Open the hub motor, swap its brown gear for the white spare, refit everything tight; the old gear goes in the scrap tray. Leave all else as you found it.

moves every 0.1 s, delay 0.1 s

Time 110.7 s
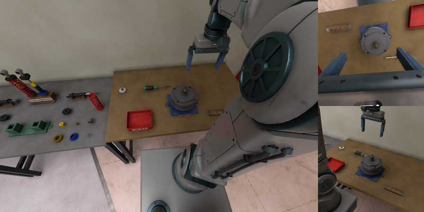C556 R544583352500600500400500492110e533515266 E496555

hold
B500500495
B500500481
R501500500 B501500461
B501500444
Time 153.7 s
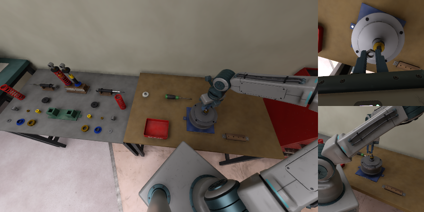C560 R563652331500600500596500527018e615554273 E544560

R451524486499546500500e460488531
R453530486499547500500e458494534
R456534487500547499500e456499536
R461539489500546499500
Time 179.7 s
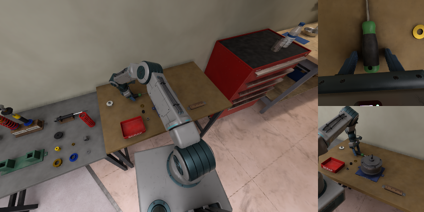C556 R447695404532594514540500409059e489592355 E488555

R500501500500500500496
hold
R500501500500500500496
hold
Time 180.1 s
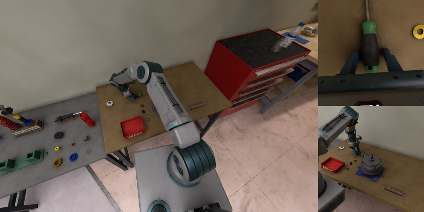C556 R447695404531594514540500409055e489592355 E488555

R500501500500500500496
hold
R501501500500500500496
hold
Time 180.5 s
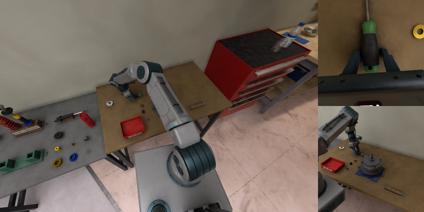C556 R447695404532594514540500409048e489592355 E488555

R501501500500500500496
hold
R501501501500500500496
hold
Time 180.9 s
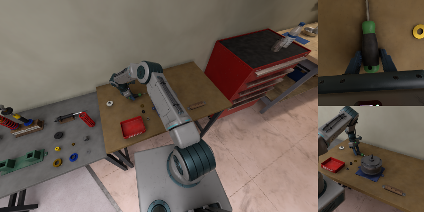C556 R447695404531594514540500409040e489592355 E488555

R501501500500500500496
hold
R501501500500500500496
hold
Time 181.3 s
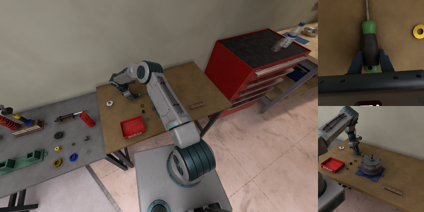C556 R447695404531594514541500409033e489592355 E488555

hold
R501497501499500501500
R501490501498500503506e512493503
R501478502497500508500e524484506
R502467502495501514500e535475507
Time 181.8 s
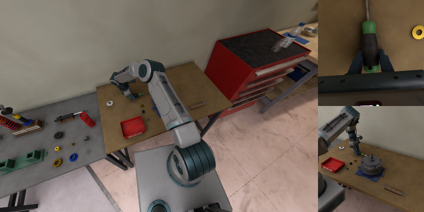C556 R447693404528595513541500409033e491591355 E488555

R504458508492504519500
R506454514491506522500
R508455521491509524500
R510458525492511525500
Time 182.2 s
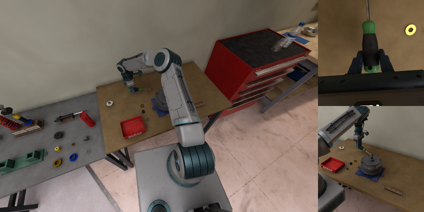C556 R449676408502600501535501406033e508581358 E488555

R514462530493514526500
R517466531494515526500
R522470531496516525500
R526474529497517525500
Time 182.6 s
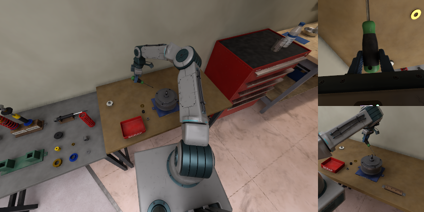C556 R455661419466594495516500401033e529580360 E488555

R530478526499517525500
R532482523500517525500e562519492
R534486518502516525500
R536491512503514526500
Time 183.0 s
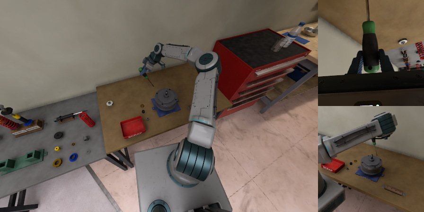C556 R467652430435576506492500400033e553585359 E488555

R537496506504512526500
R536500501505510525500
R533505497506507523500
R530509495506504521500
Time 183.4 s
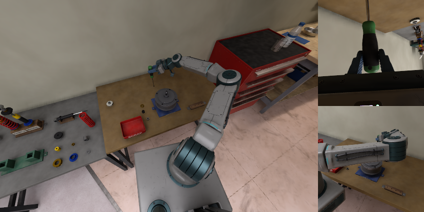C556 R482651432415547522475500403033e579602351 E488555

R522511495504501516500
R515512495502500509500
R513510495500500498500
R516509494497500488500
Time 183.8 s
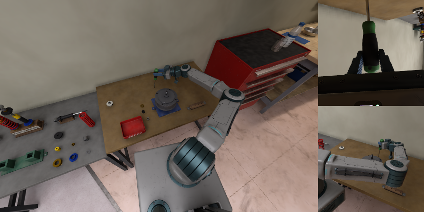C556 R491654430408528526473500404033e591623342 E488555

R517512496494499481500
R517512496494499478500
R516513496494500476500
R514513496494500475500
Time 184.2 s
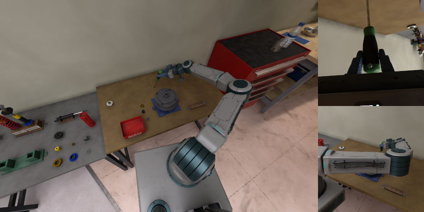C556 R498657428417551522474499403033e591608343 E488555

R512512497494500476500
R511512497494500476500
R511511497494500476500
R511507497494500477506
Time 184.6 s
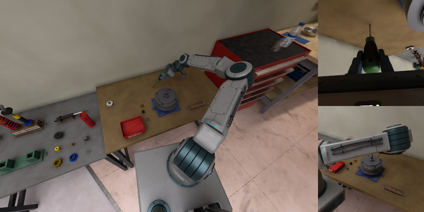C556 R503662426438576517474500403032e583587345 E488555

R508504498496500485500
hold
R503501500e500502501
R501500501500500499506
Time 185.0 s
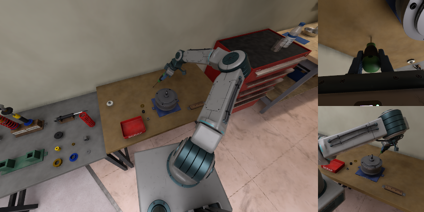C556 R506663426451586513474500403032e573577348 E488555

hold
hold
R501500500500501500500
hold
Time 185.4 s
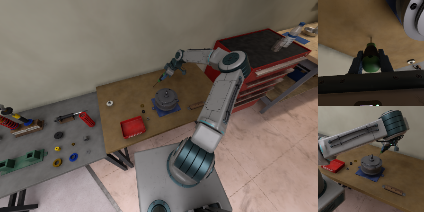C556 R506663426452587513474500403031e573578348 E488555

hold
R500500500500500500490
R500498500
R500490500
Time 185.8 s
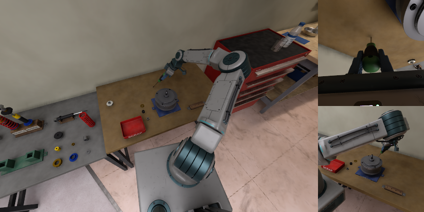C556 R506663426452586514473500404031e574578348 E488555

R500480501500503499500
R500472501498520496500
R501470501496537493500
R501471498493543490500
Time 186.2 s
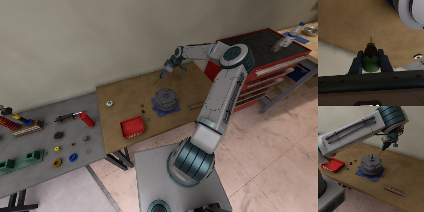C556 R506655426458588520456500410031e571570345 E488555

R503474496489541488500
R503476494486539489500
R502477491485538490500e454480496
R500478487483538492500
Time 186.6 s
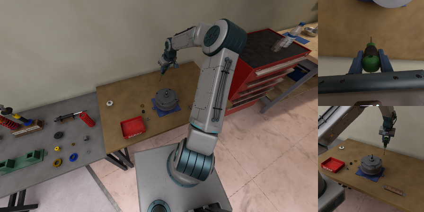C556 R507644424486596523413499450031e548548340 E488555

R499478485483539495500
R495478483485543498500
R492476479488547500500
R490476476492551502500
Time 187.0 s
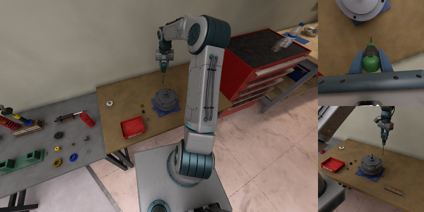C556 R506635418500600504400500507031e535545339 E488555

R488478473496553502500
R486482470497555501500
R485487469498555501500e488480474
R485493469498553502500
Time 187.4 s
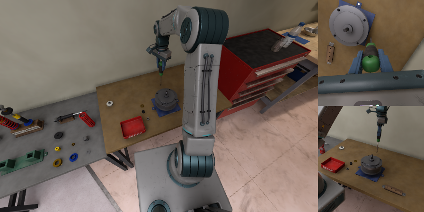C556 R501626406498600499433500574031e527537331 E488555

R486499471499550502500
R490506479500541501500
R494512488500529500500
R498509496499515500500
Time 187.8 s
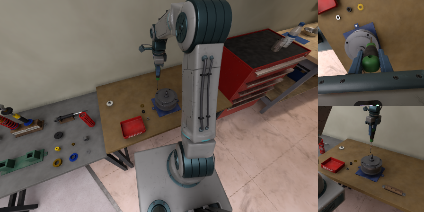C556 R496627396496600500492499600031e523531322 E488555

R500503499
R500500500500501500500
hold
hold
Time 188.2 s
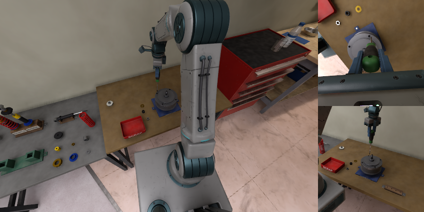C556 R496629395496600500500500600031e522531321 E488555

R498500496500489500500
R497500492500478499500
R497501494501473499500
R499504497500475500500
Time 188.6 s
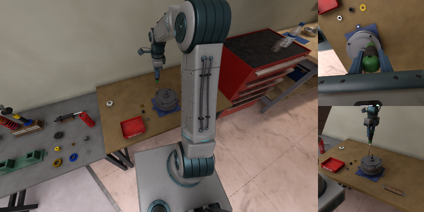C556 R495629394497600499481500598031e522530321 E488555

R500508500500484500500
R501509500
R500506500
hold
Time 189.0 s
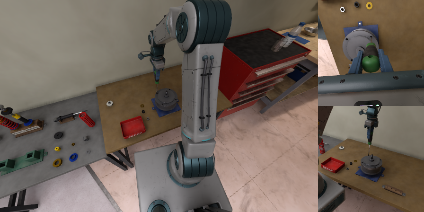C556 R495632393497600499462500593031e523531322 E488555

hold
R500502500500475500500
R500502500500450500500
R501502500500438501500e516504508
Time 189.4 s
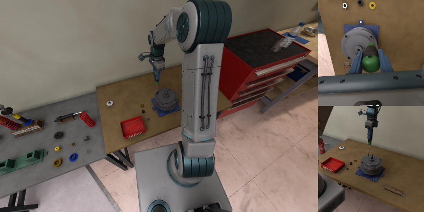C556 R495632393498600498442500582031e524531323 E488555

R501502500500438501500
R501502500501437501500
R500502500501437500500
R500502501501437500500e517506507
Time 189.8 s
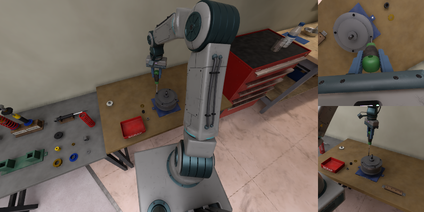C556 R495632393500600497400500507031e529533325 E488555

R500502501500437501500
R501502501500437501500
R500502501501437501500
R500502500501436501500
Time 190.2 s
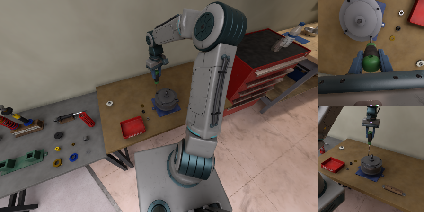C556 R495632393503600498432500427031e535535328 E488555

R500502501500436501500
R499502501500437501500e521509507
R499502500501437501500
R499502500501437502500
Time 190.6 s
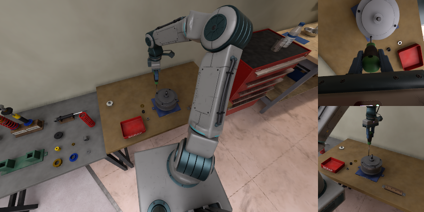C556 R495632394504600500515500401031e542538330 E488555

R499502500500437502500
R499502501500437501500
R499502500500436501500e526517510
R499502500500436502500
